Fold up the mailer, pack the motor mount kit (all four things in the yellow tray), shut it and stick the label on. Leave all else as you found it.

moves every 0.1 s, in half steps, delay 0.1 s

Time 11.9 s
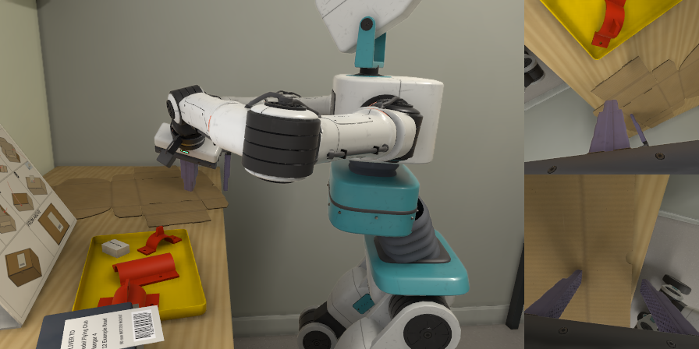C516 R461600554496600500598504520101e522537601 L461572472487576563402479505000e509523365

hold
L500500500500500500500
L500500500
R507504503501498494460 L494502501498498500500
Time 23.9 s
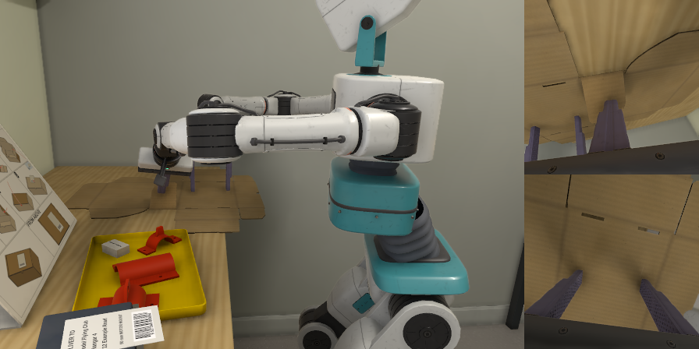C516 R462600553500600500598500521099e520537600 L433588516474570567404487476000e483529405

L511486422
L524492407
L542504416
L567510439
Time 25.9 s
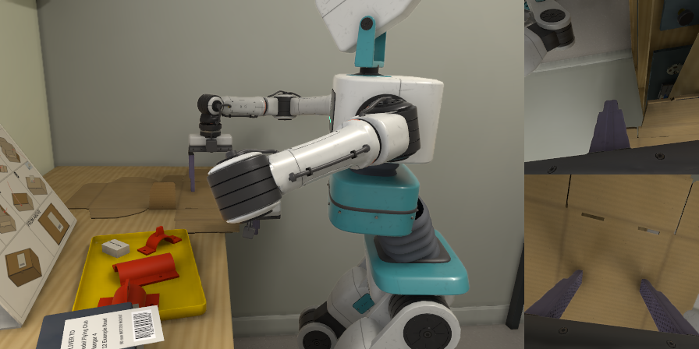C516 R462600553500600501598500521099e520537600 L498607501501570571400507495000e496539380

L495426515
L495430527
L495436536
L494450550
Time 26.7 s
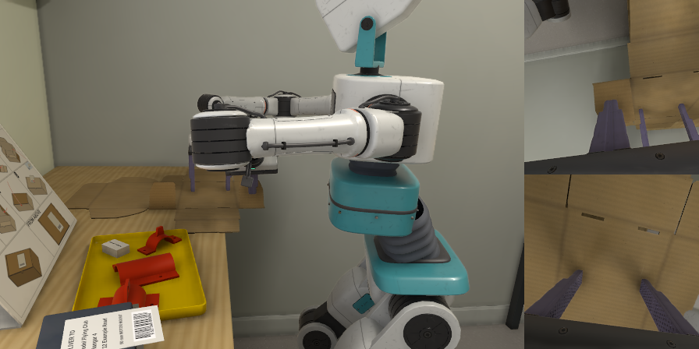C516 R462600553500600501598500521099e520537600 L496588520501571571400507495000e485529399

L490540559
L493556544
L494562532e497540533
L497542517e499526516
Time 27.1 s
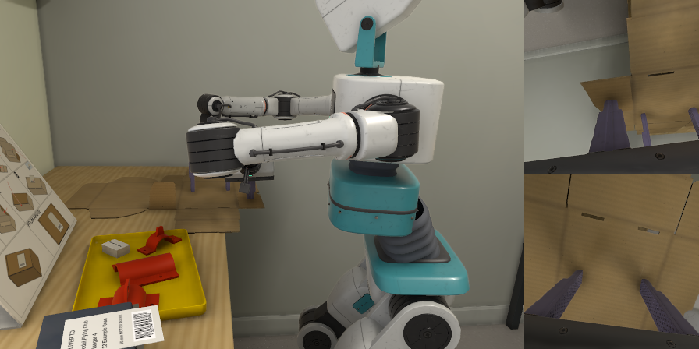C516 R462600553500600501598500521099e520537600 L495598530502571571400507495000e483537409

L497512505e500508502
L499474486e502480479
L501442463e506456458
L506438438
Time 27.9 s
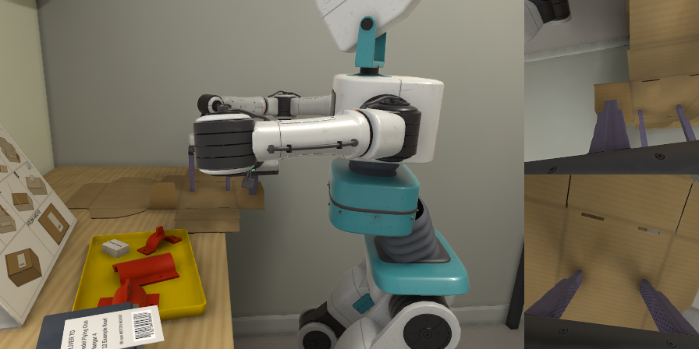C516 R462600553500600500598500521099e520537600 L497587508501570571400507494000e491529386

Le511490482
hold
hold
hold
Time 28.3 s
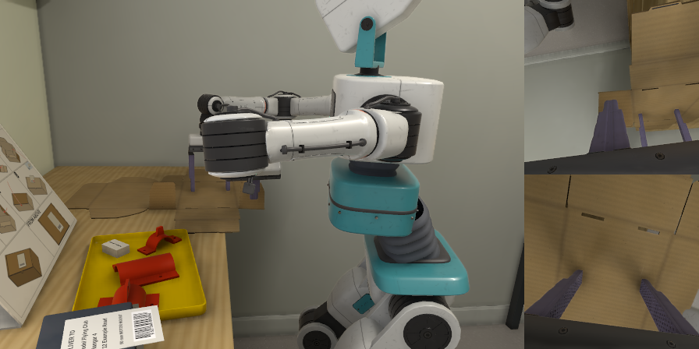C516 R462600553500600501598500521099e520537600 L498587506501570571400507495000e493528383

R496480519500500500529 L464480511496498501540
R488444539498504500500 L429458523492496502540
R473434548488524500500 L418446529490496502540
R468454543479546498500 L420450530491498504540
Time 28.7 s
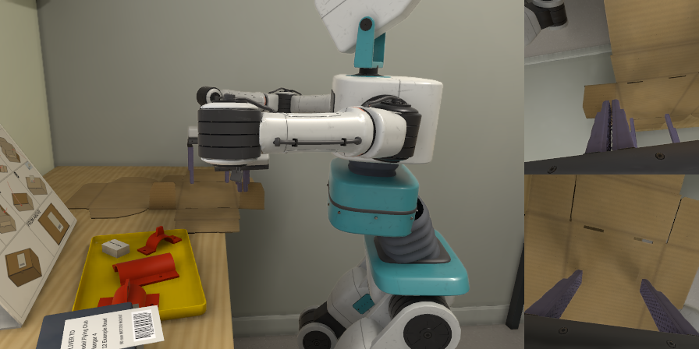C516 R459591559500600497599500514120e522534602 L486580509499574568400506492025e490522389

R459470541477558497500 L422462540491498504540
R455476542477560497500 L429476553491496504540
R453476542477558497500 L447500570493496504526
R453476542475558497500 L464524585495496503500e476496593
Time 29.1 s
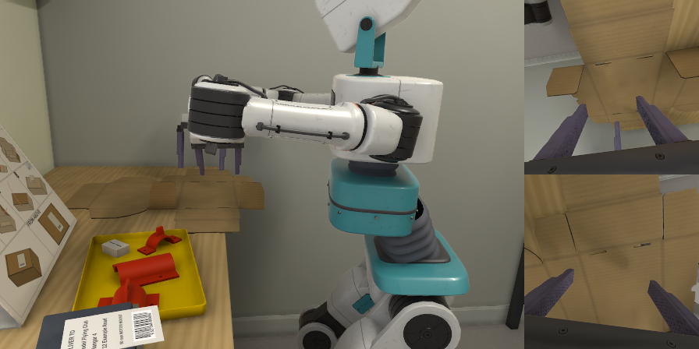C516 R450585569498598479595495471128e523533602 L471574521497578563400503491090e484519404

R453478542475560499500 L475538589495496503500
R455478542477560498500 L479540590
R455482540477558497500 L481542589496498503500
R454486536477558497500 L481544588496498503500
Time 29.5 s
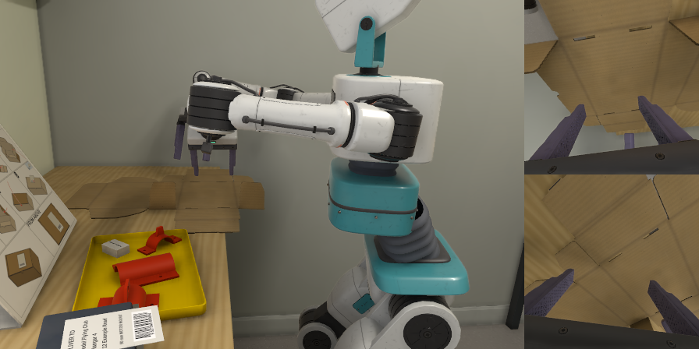C516 R440580577488593464573484434128e522532602 L466582540495580559401502489090e481521426

R457498529479556498500 L481544588496496503500
R461508520479554498500 L483546587496496503500
R464520511479552498500 L486554580
R465526507479550498500 L489562567
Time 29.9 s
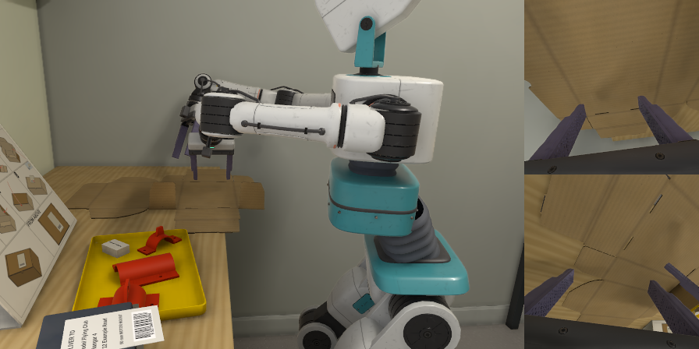C516 R432581582474586457540469414128e523535603 L463592559494582557401501488090e484528448

R466532505481548498500 L493558538
R468530502481544498500 L496546513501500504500
R480518500488528500500 L498530500498500513500
R490512502 L498526500494500522500
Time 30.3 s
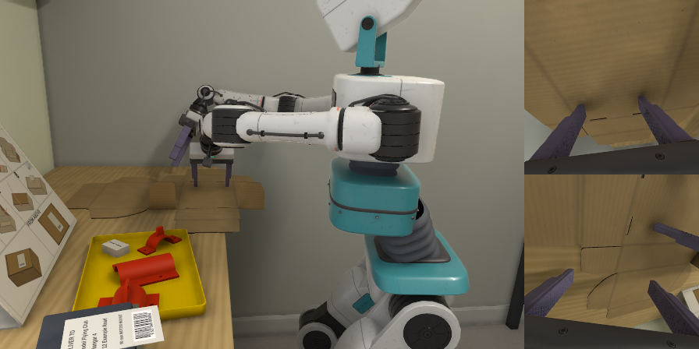C516 R426587582462581456512458410128e525539604 L462598564491581558401498487090e486532454

R496506503500502500500 L498522498494500530500
R498504502 L498522498493500534500
L496522499492500532500
L494522499493500528500e510474518
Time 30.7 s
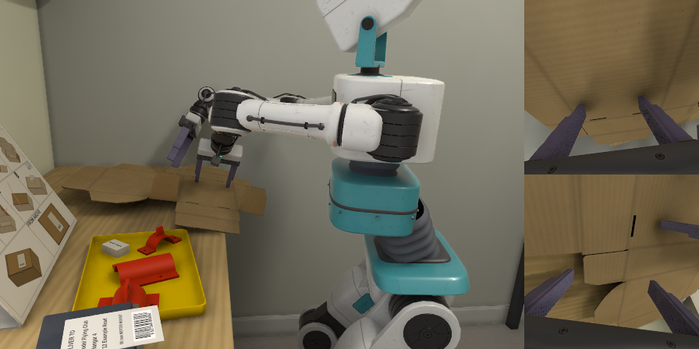C516 R426587583461581457512458410128e526540604 L462596564474579556404477488090e487524455

L494524499495500517500
L492528500
hold
hold
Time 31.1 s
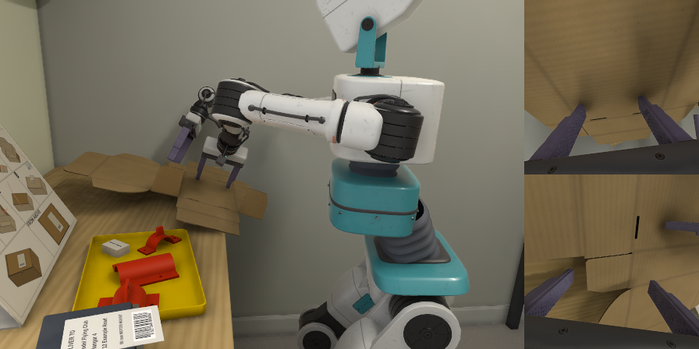C516 R426587583461581457512458410128e526540604 L463596564470578555405471488090e487521456

hold
hold
R496506503
R495508503
hold
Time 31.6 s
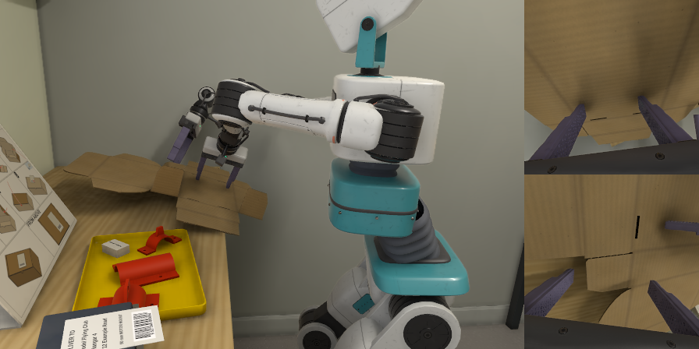C516 R425587583461581457512458410128e525540604 L463596564470578555405472488090e487521456

hold
hold
R498510488493500497500
R497514474485500497500
R495510466481500498500
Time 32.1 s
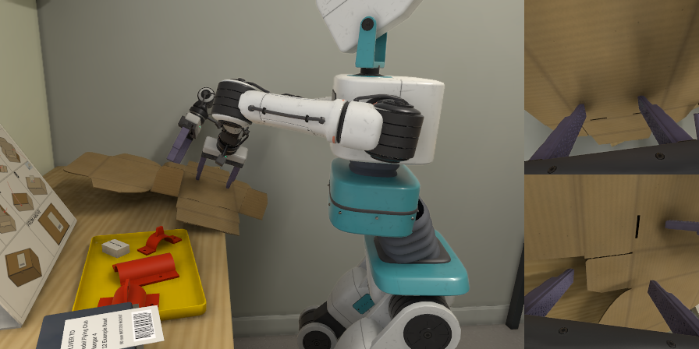C516 R425588581462580454511455412128e525541603 L463596564470578555405472488090e487521456

R493502467481500498500
R494492479487500498500 L491530498496498501500
R493484493 L489532498499498494500
R495478497 L491534498499498486500
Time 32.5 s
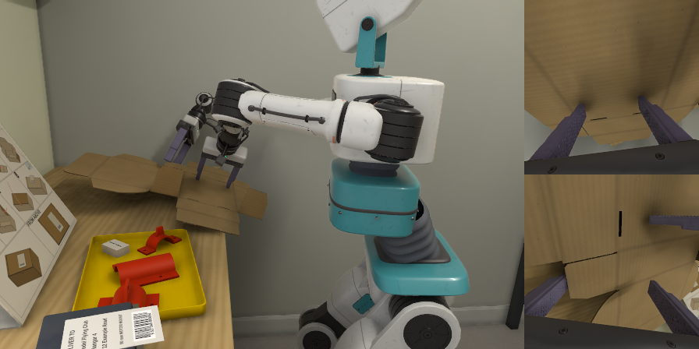C516 R424587575463575446511445417128e523542602 L463596564472578555404474488090e487522455

R501478496 L492536500498498482500
R503482493494500499500 L494536499498498480500
R500484490489500498500 L494536499500498480500
R496488480489500498500 L496536499500496482500
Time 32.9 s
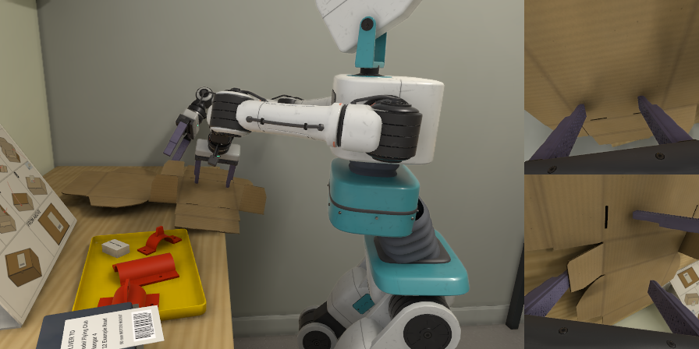C516 R425582574463574444510443418128e523541602 L462597564486581557401491489090e486529454

R496484470489500496500 L498536498499496486500
R498478449485502487500
R496476431481506477500
R494498422484508473500
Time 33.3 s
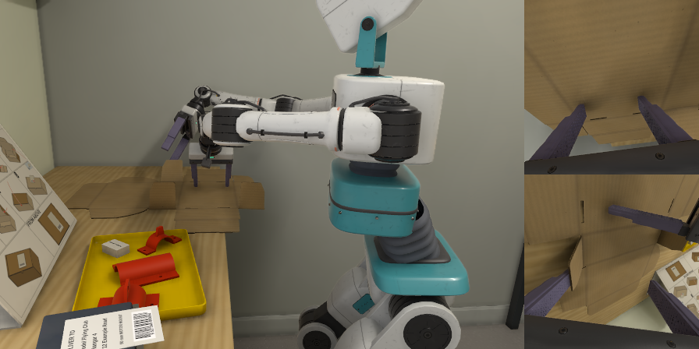C516 R424577565467570437505435424128e520540598 L462598564493581558401500488090e486532454

R497524423489506476500
R499550437493504487500
R501564455
R502546477
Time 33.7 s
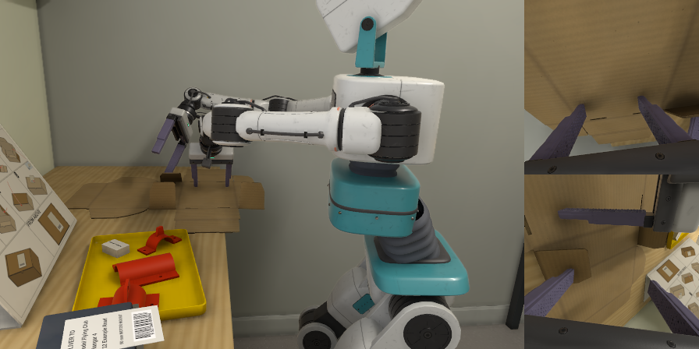C516 R424583549474570434493430429128e517544594 L462598564493581558401500488090e486532454

R499514496
R499480516498498500500
R498446541499496504500
R497442574503496514500
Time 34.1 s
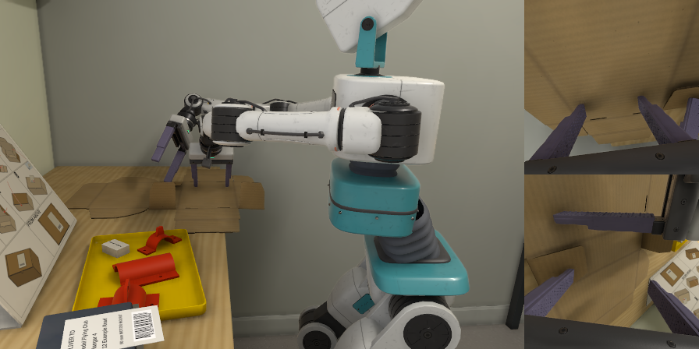C516 R425582550473571434494431428128e517541595 L462598564493581559401500488090e486532454

R504468591510494520500
R527494593516492517500
R553508581520490508500
R577514566522488498500
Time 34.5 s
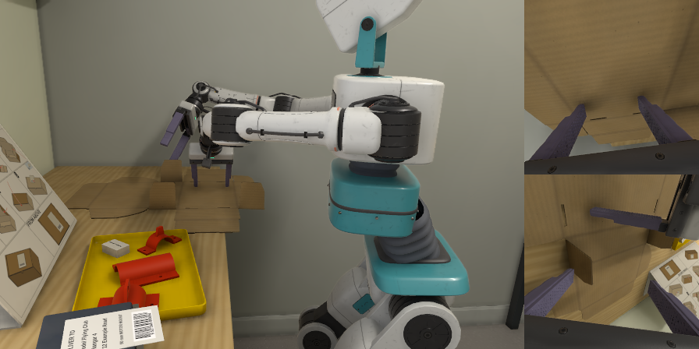C516 R429576569468573439506438422128e526539604 L462598564493581558401500488090e486532454

R592514553523488491500e565482548
R599516547522488487500
R601518545520488488500
R598524539516492491500
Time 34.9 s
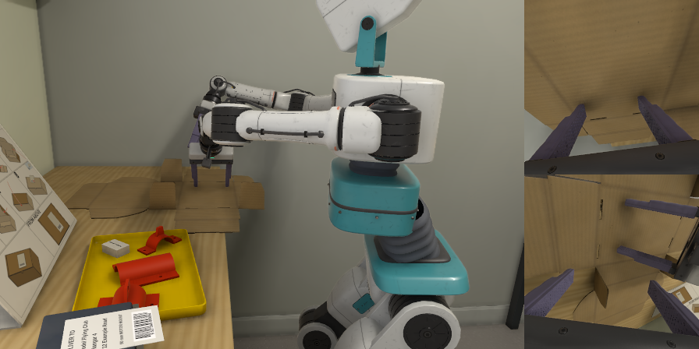C516 R449578580477584451510452413128e540536614 L462598564493581558401500488090e486532454

R595530536511496494500
R594536532507498496500
R593540526506498499500
R586548521504498499500
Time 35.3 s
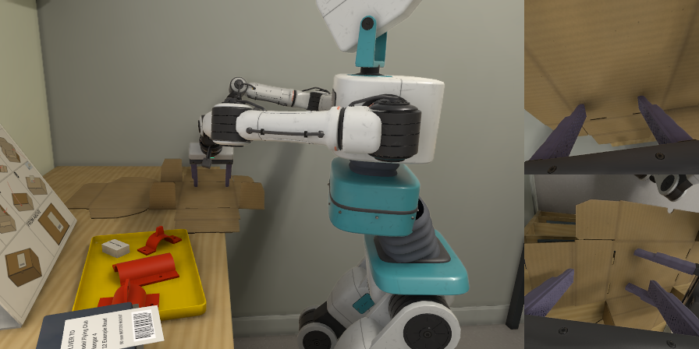C516 R471584587480589458512460409128e561534621 L462598564493581558401500488090e486532454

R575558516
R547576499493500497500
R520582480487500496500
R507552466481500496500
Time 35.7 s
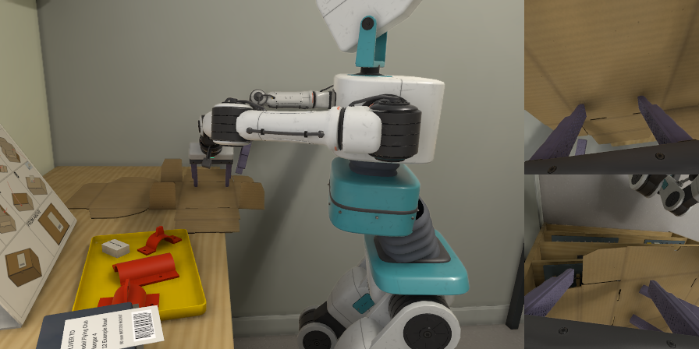C516 R484598588481588457512458410128e571533622 L462598564493581558401500488090e486532454

R504506460477500497500
R505464476
R507438493
R508428488494500499500
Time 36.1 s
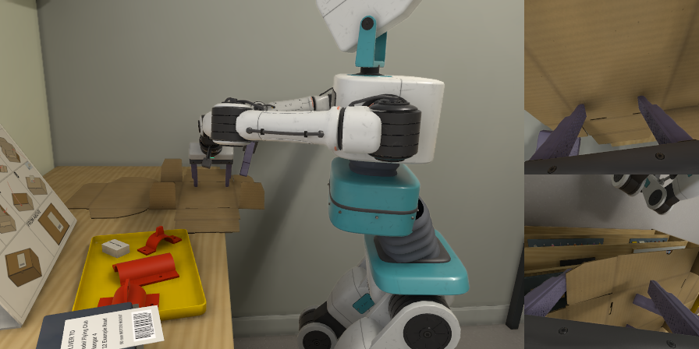C516 R486596582482583447511448415128e573532622 L462598564493581558401500488090e486532454

R504426481489500498500
R505432466484496499500
R509442453482490504500
R514466440484486509500
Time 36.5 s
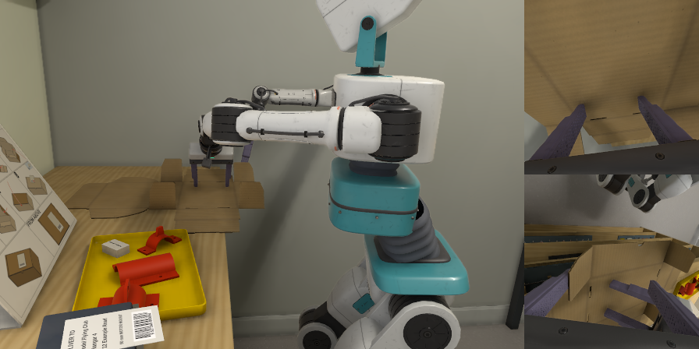C516 R488581576483578439513441420128e574530622 L462598564493581558401500488090e486532454

R519490431488484511500
R517516431494486509500
R514538440498488509500
R509558453
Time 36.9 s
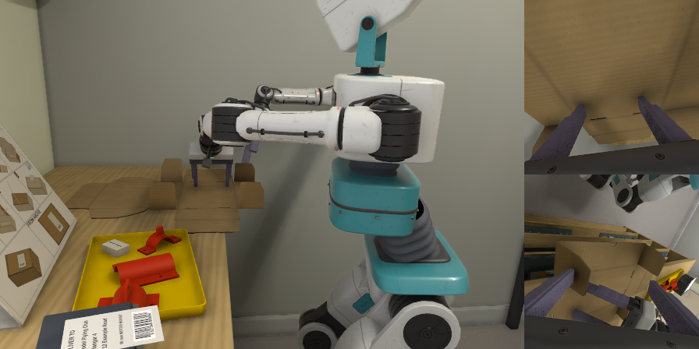C516 R492580561484573433526438426128e576530622 L462598564493581558401500488090e486532454

R503564467
R501544484
R499510496500500500500
R496468513508500498500
